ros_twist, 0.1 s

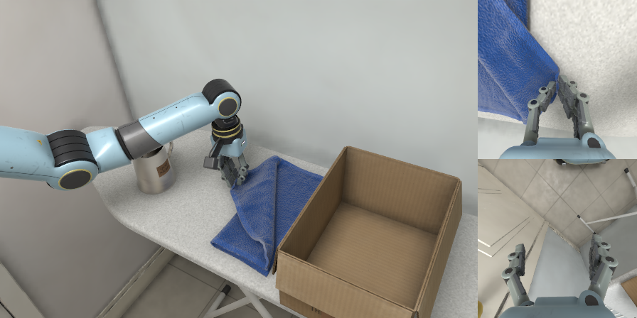R 515 -241 926, 0 0 -100, 0 100 0, 104. L 552 445 890, 4 -3 -100, -79 60 -5, 5. Camera 463 -265 1568, 11 75 -65, 97 -22 -9

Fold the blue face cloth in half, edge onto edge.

right_twist: {linear: {x: 0.000, y: 0.000, z: 0.000}, angular: {x: 0.00, y: 0.00, z: 0.00}}
right_gripper: {position: 0.104}
left_twist: {linear: {x: 0.000, y: 0.000, z: 0.000}, angular: {x: 0.00, y: 0.00, z: 0.00}}
left_gripper: {position: 0.004}
